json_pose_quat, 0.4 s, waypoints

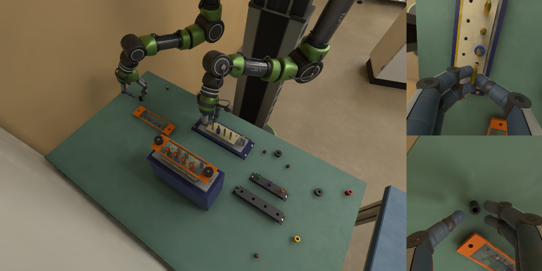R 441 -385 43, -7 7 -99, -75 65 10, 26, tips 0 -22 145, 12 21 147, -12 21 147. L 412 -2 92, -8 5 -99, 99 7 -8, 0, tips 0 8 146, 12 -9 147, -12 -4 145. Base. Camera 825 255 763, -43 -31 -85, -56 83 -2
{"right": {"position": [0.441, -0.385, 0.043], "rotation": [0.019, 0.416, -0.908, -0.047], "gripper": 0.026, "thumb": [0.000, -0.022, 0.145], "index": [0.012, 0.021, 0.147], "middle": [-0.012, 0.021, 0.147]}, "left": {"position": [0.412, -0.002, 0.092], "rotation": [0.050, -0.683, -0.729, 0.009], "gripper": 0.000, "thumb": [0.000, 0.008, 0.146], "index": [0.012, -0.009, 0.147], "middle": [-0.012, -0.004, 0.145]}, "base": [0.000, 0.000, 0.000]}

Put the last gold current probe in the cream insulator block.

{"right": {"position": [0.442, -0.384, 0.025], "rotation": [0.022, 0.419, -0.907, -0.044], "index": [0.012, 0.022, 0.147]}, "left": {"position": [0.413, -0.001, 0.087], "rotation": [0.050, -0.683, -0.729, 0.007], "thumb": [0.000, 0.003, 0.144], "index": [0.012, -0.002, 0.144]}}
